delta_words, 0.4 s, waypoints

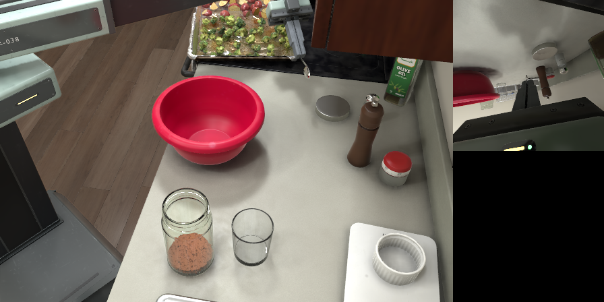R 187 691 1022, 20 50 -84, 97 0 24, 1. Camera 821, 0 72 69, 100 0 0

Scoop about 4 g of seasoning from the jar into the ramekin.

R up 44 tipaway 1 close 1
